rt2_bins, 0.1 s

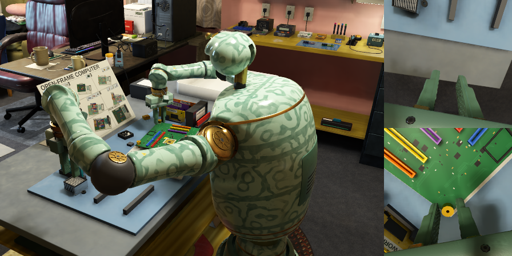R 559 -229 868, 1 1 -100, 44 90 1, 25. L 437 416 1001, -1 0 -100, -100 6 1, 26. Base. Camera -293 1085 1595, 42 -80 -44, -88 -47 2

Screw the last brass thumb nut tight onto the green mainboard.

0 128 128 128 128 126 168 197 128 128 128 128 128 128 194 128 128 128
